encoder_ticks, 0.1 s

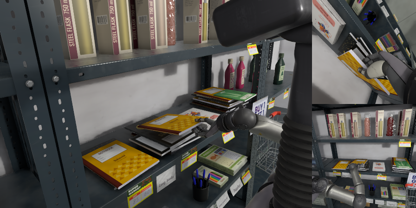R joints 128 110 73 137 62 57 35, 460 -335 111, 98 -1 18, 18 0 -98, 5, tips 14 37 102, 19 54 104, 4 56 104, -10 55 101. Torso joints 593. Base. Camera 6 323 459, 68 -66 -32, -71 -70 -5
3502,3297,2874,3607,2758,2691,2443,5,14,37,102,19,54,104,4,56,104,-10,55,101,593,0,0,2048

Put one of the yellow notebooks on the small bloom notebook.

3512,3301,2880,3612,2749,2680,2449,0,17,65,85,17,37,98,4,46,101,-10,53,101,594,0,0,2048
